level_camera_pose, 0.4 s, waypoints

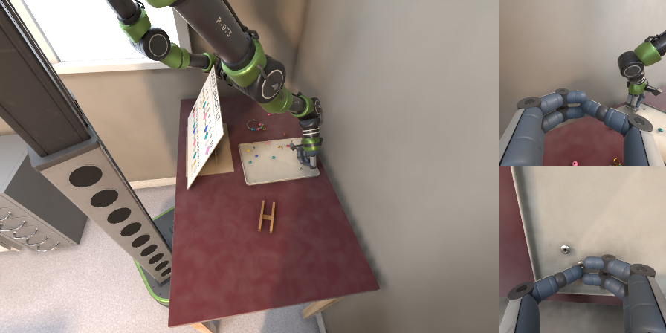R 247 728 621, 1 100 -3, -29 3 96, 0, tips 0 -9 129, 12 10 131, -12 5 129. L 64 522 916, 97 -5 -25, -24 19 -95, 0, tips 0 5 129, 12 -4 130, -12 -4 130. Base. Camera 732, 2 77 64, 100 -2 0
R562682405501600497471503596000t500500500i500500500m500500500 L516630479597495475476519405000t500500500i500500500m500500500 B500500500

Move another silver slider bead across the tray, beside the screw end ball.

R562682405501600497471503596017t500491501i500509500m500510501 Lt500499499i500501499m500501499
